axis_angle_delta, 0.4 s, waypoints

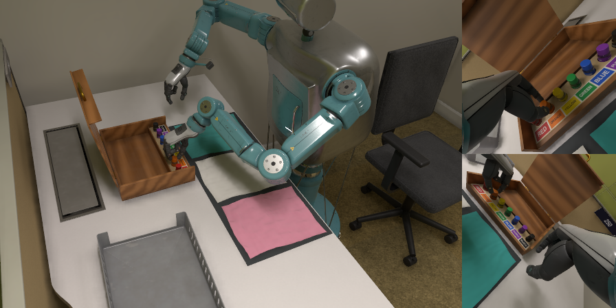R 477 -258 122, 0 0 -100, 98 22 0, 21, tips 15 22 124, 15 72 125, 7 44 74. L 571 -5 66, 8 -2 -100, -99 8 -8, 6, tips 16 -32 124, 15 -61 125, 7 -45 62. Base. Camera 865 978 955, -35 -68 -65, -91 42 5

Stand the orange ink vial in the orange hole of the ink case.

right position: 0.0 0.0 0.0; gripper: 2.1; thumb: 0.0 0.0 0.0; index: 0.0 0.0 0.0; middle: 0.0 0.1 0.0
left position: 0.0 0.0 0.0; gripper: 1.2; thumb: 0.0 0.5 0.0; index: 0.0 -0.5 0.0; middle: 0.0 0.0 0.1
base: 0.0 0.0 0.0
